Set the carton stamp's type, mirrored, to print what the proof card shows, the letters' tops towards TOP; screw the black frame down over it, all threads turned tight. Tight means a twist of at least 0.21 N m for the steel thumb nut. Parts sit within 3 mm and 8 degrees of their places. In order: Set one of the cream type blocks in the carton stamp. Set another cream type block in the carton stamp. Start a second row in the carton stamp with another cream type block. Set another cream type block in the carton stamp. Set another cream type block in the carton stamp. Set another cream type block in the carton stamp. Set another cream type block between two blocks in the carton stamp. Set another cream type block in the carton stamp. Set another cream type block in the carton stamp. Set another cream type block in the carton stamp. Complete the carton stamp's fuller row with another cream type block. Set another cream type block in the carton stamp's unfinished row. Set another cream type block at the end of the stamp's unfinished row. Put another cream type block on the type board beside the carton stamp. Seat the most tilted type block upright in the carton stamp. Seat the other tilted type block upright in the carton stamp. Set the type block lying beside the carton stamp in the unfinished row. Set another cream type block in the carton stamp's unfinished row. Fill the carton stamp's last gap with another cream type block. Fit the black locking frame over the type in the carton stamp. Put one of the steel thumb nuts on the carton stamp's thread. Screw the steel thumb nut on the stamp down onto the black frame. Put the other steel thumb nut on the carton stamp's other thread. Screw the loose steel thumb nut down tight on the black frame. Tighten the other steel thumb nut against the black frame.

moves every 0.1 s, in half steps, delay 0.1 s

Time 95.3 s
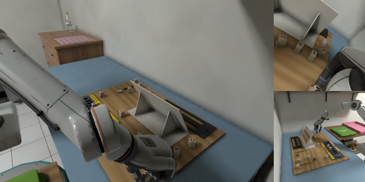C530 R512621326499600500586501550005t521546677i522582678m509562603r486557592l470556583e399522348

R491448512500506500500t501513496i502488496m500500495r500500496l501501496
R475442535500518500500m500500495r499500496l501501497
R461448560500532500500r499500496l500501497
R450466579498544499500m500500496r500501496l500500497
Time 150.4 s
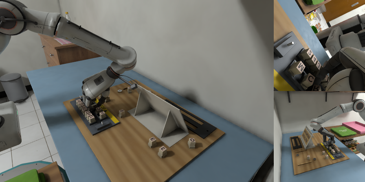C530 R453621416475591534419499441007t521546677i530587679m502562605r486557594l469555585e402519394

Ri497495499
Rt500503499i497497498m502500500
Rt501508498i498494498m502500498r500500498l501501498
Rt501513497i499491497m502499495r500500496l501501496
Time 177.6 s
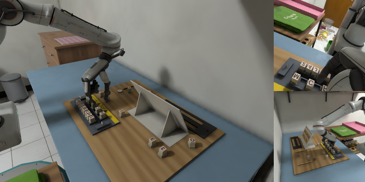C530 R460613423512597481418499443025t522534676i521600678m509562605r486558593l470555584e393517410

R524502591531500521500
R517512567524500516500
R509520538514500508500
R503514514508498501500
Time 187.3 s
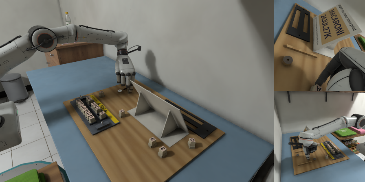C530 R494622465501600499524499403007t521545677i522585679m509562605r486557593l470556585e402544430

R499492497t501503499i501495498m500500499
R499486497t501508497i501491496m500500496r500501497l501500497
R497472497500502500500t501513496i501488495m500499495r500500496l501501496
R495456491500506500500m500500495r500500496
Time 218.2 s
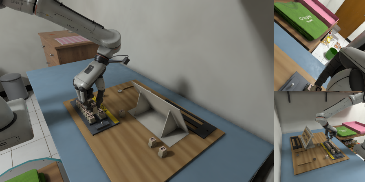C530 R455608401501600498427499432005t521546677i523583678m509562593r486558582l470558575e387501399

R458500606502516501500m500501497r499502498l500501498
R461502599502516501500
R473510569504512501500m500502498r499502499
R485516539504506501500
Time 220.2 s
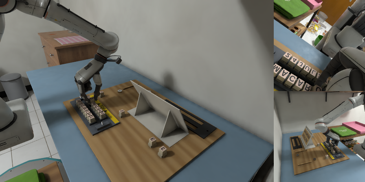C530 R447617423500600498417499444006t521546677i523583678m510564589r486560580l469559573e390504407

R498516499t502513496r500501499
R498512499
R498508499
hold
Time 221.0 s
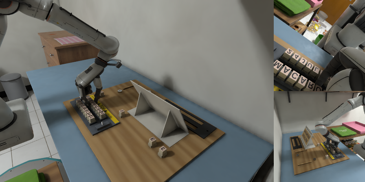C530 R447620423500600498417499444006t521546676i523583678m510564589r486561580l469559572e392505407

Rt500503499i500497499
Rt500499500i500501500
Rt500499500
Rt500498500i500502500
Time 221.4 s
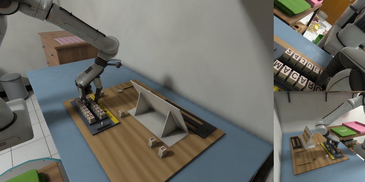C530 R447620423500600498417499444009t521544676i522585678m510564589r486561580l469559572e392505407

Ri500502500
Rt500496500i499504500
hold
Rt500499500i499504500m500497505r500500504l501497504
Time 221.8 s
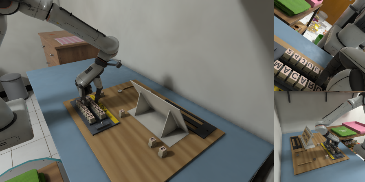C530 R447620423500600498417499444014t521541676i522588678m510564589r486561580l469559572e392505407

Rm500499505r500498505l501497508
R498494499m499499510r500497510l500499506
R498474499m499500507l500499503
R498454499m499501505r500499506l500500502
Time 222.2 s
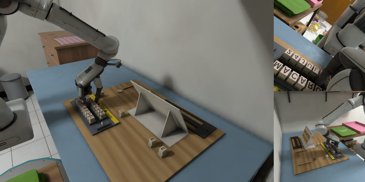C530 R447618423500600498418499443014t521542676i522591678m509562599r486558589l469557579e391505407

R499446497m500500503l501500502
R500450500m500500503r500500503l501500502
R500470500500502500500m500500503l501500502
Rm500500503l500500502
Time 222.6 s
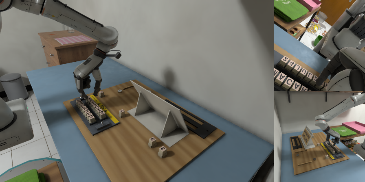C530 R447608423501600499417500444014t521542676i522591678m509562602r486557593l470556582e387502405

R499500497m499500503r500500501l500500502
hold
Ri501500500m499500502
Rt500494502i500508502
Rt500477504i499526503l501500501
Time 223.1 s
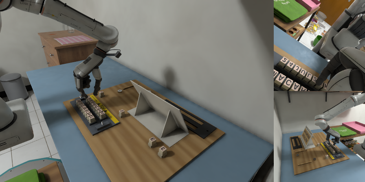C530 R447608423500600499417499444016t521540677i522593679m508562605r486557594l469556584e387502405

Rt500461502i499545500
Rt501456498i501546496
Rt501466496i501530495
Rt501480496i501513497
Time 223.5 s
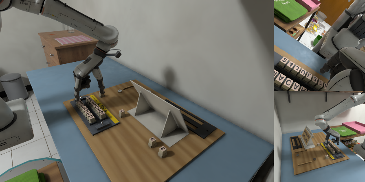C530 R447608423500600498417499444089t521493678i522644677m508562606r486557594l470556584e387502405

Ri500504499
hold
R500498500500498500500t500506501i499498501m501500500
R509496504500490500500t500511501i499492501
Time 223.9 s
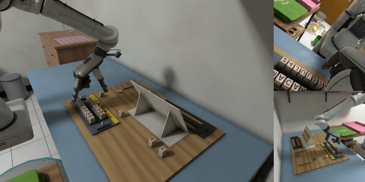C530 R447608423500600498417499444098t522486676i522648676m508562606r486557594l470556584e387503405

R520492508500478500500t499512501i499489502
R535486516500464500500t500512500i500489500l500499500
R550482522500452500500t500512500i500495498
R556480526500446500500t500512500
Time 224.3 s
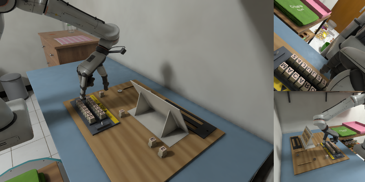C530 R455606426500600499435499424073t522503677i522631679m509562606r486557594l470555585e389505409

R558480527501444498500t500512500i500495499
R558478527501442498500t500511500i500489500
R559478525501440498500t500510500i500487500
R561476526501440498500t500509496i500488500
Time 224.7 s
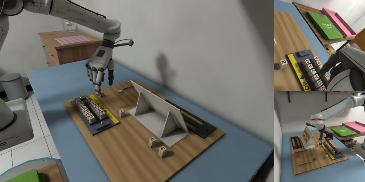C530 R468601433499600499473499404054t522517677i522621678m509562606r486557594l470555585e390506413

R561476526501442498500t500509490i500488492
R560478528501442498500t500509484i500488486
R560478528501440498500i502488480
R560478528503440499500t501504490i502489486
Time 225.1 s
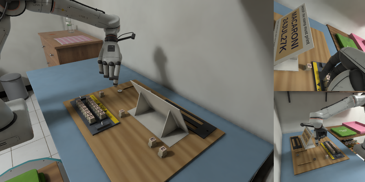C530 R481597439498600498518498402033t522529662i522604663m509562606r486557594l470555585e390507415

R561476526503442499500t502508493i502490493
R561476526501442496500t502511495i500497499
R561478526501440496500i500496500
R560480522501440496500t499497501i500498499m500500499
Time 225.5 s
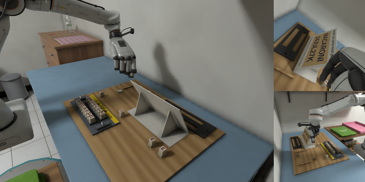C530 R495592445497600497559499419019t524539655i524596657m509562606r486557594l470555585e390506414

R562482516503442497500t499494500i500498500m500500499
R565486509503442497500t500499499i500498500m499500500
R569490499503442497500t501503498i500499500m500500501
R571496489503442497500t501507498i501496498m500500498r500500498l501501498
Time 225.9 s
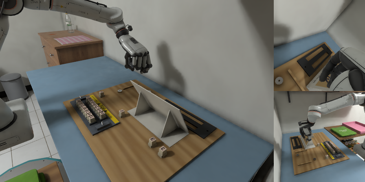C530 R509590448497600495588500452020t523536655i524594657m508562605r486557594l470555585e392506411

R573502479503442497500t500502500i500499500m500500501r500499500l501500500
R573510467503442497500t500503499i500497499m500500499r500500499l500500499
R575516456503444497500t500504499i500496499m500500496r500500496l500501497
R572520447501450496500t500500501i500501500m500500501r500500501l500500501
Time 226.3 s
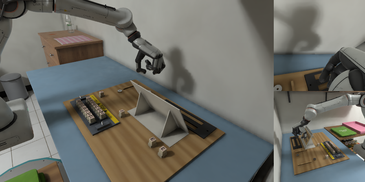C530 R525593442498600494600502495014t524541653i525591655m509561603r486557592l470556583e399509405

R568522441501456496500t500500501
R564526435504460495500l500500502
R564530431504464495500l500500501
R563534428503464497500
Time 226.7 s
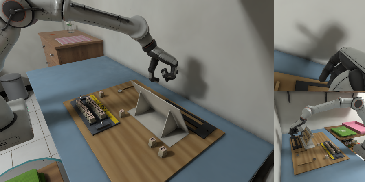C530 R540599429500600493596502527015t524541654i524593656m509561605r486557594l469556584e410517398

R563536426503462499500
R561536427503464497500
R556534434503468497500
R548538444503474497500
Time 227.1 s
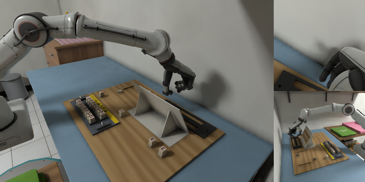C530 R553607414502600493585502553015t524541654i524593656m509561605r486557594l469555585e424533390

R535548456503480499500
R522554472501488498500
R510546487501494498500
R502528494
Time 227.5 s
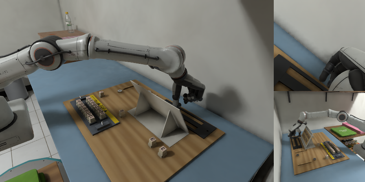C530 R559618408502600494578502562015t524541654i524593656m509561605r486557594l469555585e431547386

R499510497
hold
hold
hold
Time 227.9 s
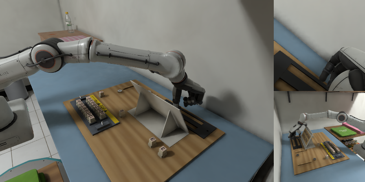C530 R559620407503600495578501562015t524541654i524593656m509561605r486557594l469555585e432548386

hold
hold
R497496503
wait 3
R498508499
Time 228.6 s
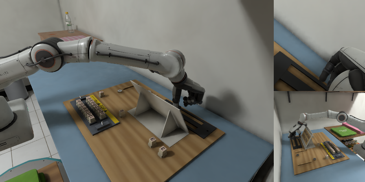C530 R559620408503600494578501562015t524541654i524593656m509561605r486557594l469555585e431547386

R498520499
R496530500
R496528500
R497524501
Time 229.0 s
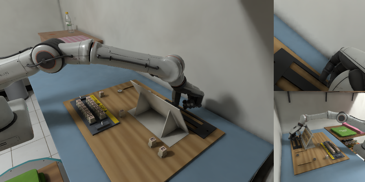C530 R559626408503600494578501562015t524541654i524593656m509561605r486557594l469555585e432548386

R497522501
R498518499
R498514499
R497510501
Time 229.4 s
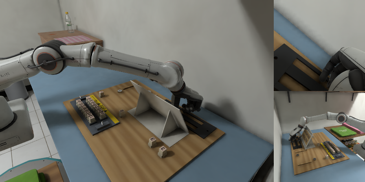C530 R559630408503600494578501562015t524541654i524593656m509561605r486557594l469555585e432550386

R497508501
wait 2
Rt500505501i500496501
hold
Ri500496500
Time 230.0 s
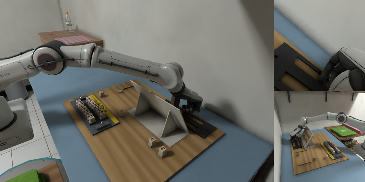C530 R559631408503600495578501562012t524543655i525591656m509561605r486557594l469555585e432550386

Ri501495500
Rt501496500i501495500
Rt501499499i500498499m500501500r500500499l501500499
Rt501502498i500498498m500501497r500501497l501501497
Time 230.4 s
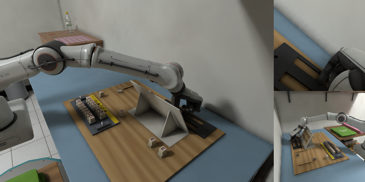C530 R559631408503600495578501562010t524543655i525587657m509561605r486557594l470555585e433550386

Rm500500496r500500496l501501496
Rt500505499i500497500m500500495r500500496
Rm500500496r500501496l500500497
Rm500500497
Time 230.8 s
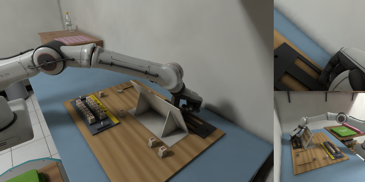C530 R559631408503600495578501562009t524544654i525588656m509562600r486557589l470556580e432550386

Ri501496499m500500497r499501497l500501498
Rt501505498i501495498m500500497r499501497l500501498
R496500499
R496494500t501507498i501494498m500501497r500501497l501501498
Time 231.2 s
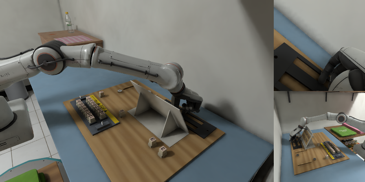C530 R559631408503600495578501562009t524544654i525587656m509562596r486558586l469557578e432550386

R497486501
R498480499t501508497i501493497m500501497r500501497l501501497
R498474499t500509496i501491496m500500497r500501497
R497472501
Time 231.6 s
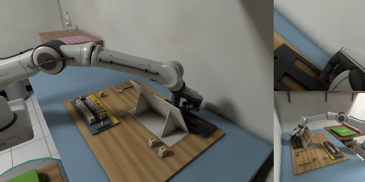C530 R559628408503600495578501562010t524545655i525587657m509563593r486559583l470559575e432549386

R497476501t501510496m500501497r500502498l500500498
hold
Rm500501498r499501498l500501498
hold
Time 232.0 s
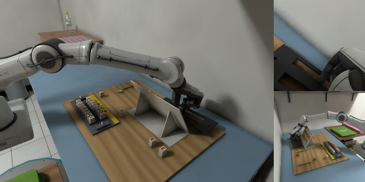C530 R559626408503600494578501562010t524545655i525588657m509564590r486561581l469559573e432548386

hold
R493480506
R489464513
R478456528
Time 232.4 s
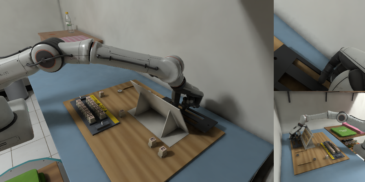C530 R558622409503600495578501562010t524545655i525588657m509564589r485561580l469560572e431546386

R465460544
R450472566500500500500
R440486582502502501500
R434494590
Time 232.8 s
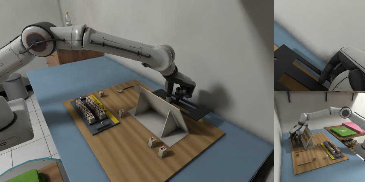C530 R549617422503600496579500562010t524545655i525588657m509564589r485561580l469560572e423531392

R434494590
R433494590501500503500
R433494588
R435494588502502501500
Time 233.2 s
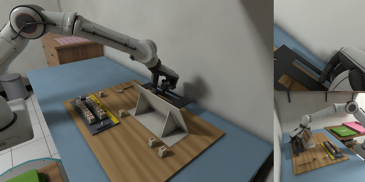C530 R534616442502600496579500561010t524545655i525588657m509564589r485561580l469560572e413521399

R434494590502502501500
R435494588501500503500
R434494590503500503500
R434494590
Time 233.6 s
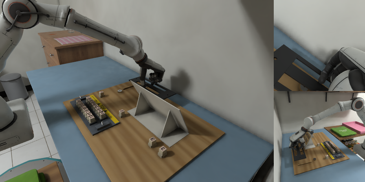C530 R520616462502600498580500560010t524545655i525588657m509564589r485561580l469560572e405514406

R430494584
R419494569502500501500
R410494544
R404494503
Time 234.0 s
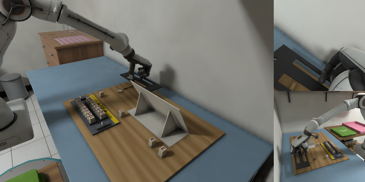C530 R503615477502600498580499560010t524545655i525588657m509564589r485561580l469560572e395508410

R402494466501500503500
R406494444
R408496434
R417496433
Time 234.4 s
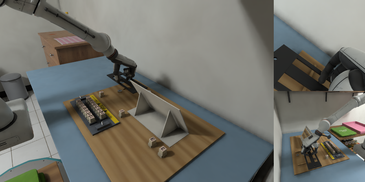C530 R482614467502600500580498560010t524545655i525588657m509564589r485561580l469560572e379498402

R425498430
R437498430
R449498433
R457498434
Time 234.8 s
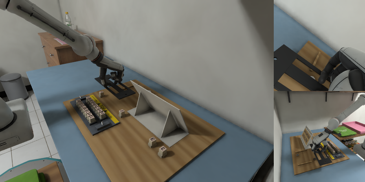C530 R467614453502600500580499560010t524545655i525588657m509564589r485561580l469560572e365493393

R465500437
R473500442
R479500444
R481500445499500502500
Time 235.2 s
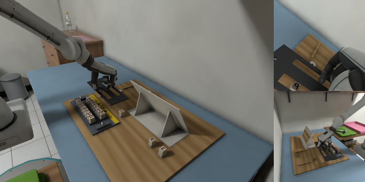C530 R461615441501600500580499560010t524545655i525588657m509564589r485561580l469560572e357492389

R483500446
R484500447
R486502447
R484500447
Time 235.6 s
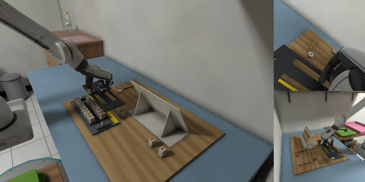C530 R457615429501600500580499560010t524545655i525588657m509564589r485561580l469560572e351492387

R483502450
R486500458
R489500468
R495498481
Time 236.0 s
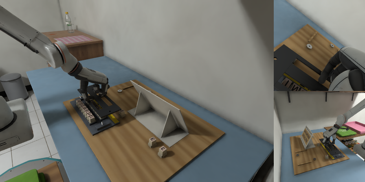C530 R454615420501600500580499560010t524545655i525588657m509564589r485561580l469560572e347492386

hold
hold
hold
hold
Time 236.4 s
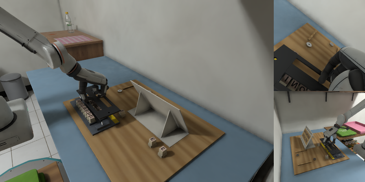C530 R454615420501600500580500560010t524545655i525588657m509564589r485561580l469560572e347492386

hold
R500500500
R501500498
R501500498
hold
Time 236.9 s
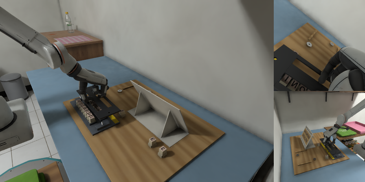C530 R454615419501600499580500560010t524545655i525588657m509564589r485561580l469560572e347492386

hold
hold
B496500500
B484500500
B472500500
